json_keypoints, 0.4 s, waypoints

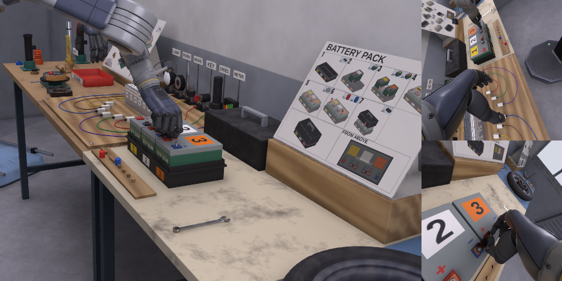R 473 -227 105, -1 0 -100, 31 -95 0, 0, tips 17 35 106, 19 55 108, 6 45 63, -10 43 56, -22 42 50. L 420 270 251, -7 25 -97, -25 93 26, 85, tips 15 3 124, 21 -97 125, 4 -97 125, -12 -98 122, -27 -94 107. Base. Camera -91 -1344 534, 50 80 -32, 86 -51 6
{"right": {"points": [474.1, -227.1, 224.9, 470.3, -217.7, 104.9, 476.6, -237.0, 104.9], "thumb": [17.5, 35.0, 105.7], "index": [18.7, 55.5, 108.1], "middle": [6.2, 45.2, 63.0], "ring": [-9.9, 42.9, 56.0], "little": [-22.1, 41.9, 50.5]}, "left": {"points": [427.8, 239.6, 367.2, 406.9, 318.6, 264.9, 432.9, 220.9, 237.7], "thumb": [15.1, 3.0, 124.3], "index": [21.1, -96.5, 125.3], "middle": [3.8, -97.0, 125.3], "ring": [-12.5, -97.6, 121.7], "little": [-27.4, -94.5, 107.2]}, "base": [0.0, 0.0, 0.000]}

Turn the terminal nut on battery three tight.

{"right": {"points": [474.5, -225.1, 223.1, 469.8, -212.7, 103.1, 478.1, -237.4, 103.1], "thumb": [17.4, 30.2, 106.6], "index": [18.6, 59.9, 108.1], "middle": [6.2, 44.4, 63.7], "ring": [-9.9, 43.0, 55.9], "little": [-21.4, 40.8, 51.6]}, "left": {"points": [427.7, 239.3, 367.3, 406.7, 318.5, 265.0, 432.8, 220.2, 237.8], "thumb": [15.2, 3.4, 123.6], "index": [21.2, -96.7, 125.2], "middle": [3.7, -97.0, 125.0], "ring": [-12.4, -97.7, 121.6], "little": [-28.2, -97.4, 105.8]}, "base": [0.0, -0.1, 0.000]}
